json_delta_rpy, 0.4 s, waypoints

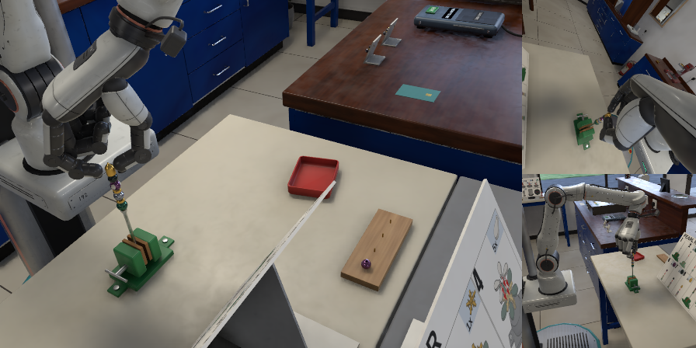R 496 -155 189, 1 -1 -100, -65 -76 0, 3, tips 24 49 154, 25 84 156, 9 61 105, -14 57 93, -30 55 84. Camera 992 -451 579, -49 62 -61, 82 57 -8

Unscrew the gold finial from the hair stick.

{"arm": {"position": {"x": 0.0, "y": 0.3, "z": -1.8}, "rotation": {"roll": 0.3, "pitch": 1.2, "yaw": -1.6}, "grip": 0.01, "thumb": {"thumb_x": 0.0, "thumb_y": -1.3, "thumb_z": 0.1}, "index": {"index_x": 0.3, "index_y": -4.5, "index_z": -0.5}, "middle": {"middle_x": -0.2, "middle_y": 0.2, "middle_z": 0.0}, "ring": {"ring_x": -0.1, "ring_y": 0.5, "ring_z": 0.0}, "little": {"little_x": 0.4, "little_y": 0.0, "little_z": -0.1}}}
